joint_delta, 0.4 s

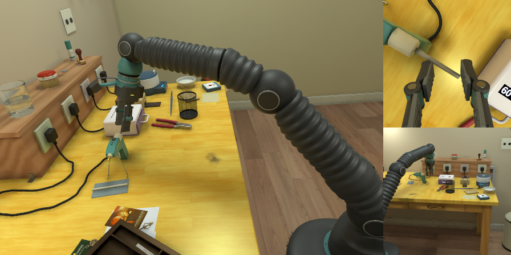R joints -16 37 45 13 84 -58, 726 251 96, 16 28 -95, 96 -27 8, 34. Torso joints 155. Camera 95 628 489, 58 -63 -52, -77 -64 -8

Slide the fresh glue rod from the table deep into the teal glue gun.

R492453585482417336500
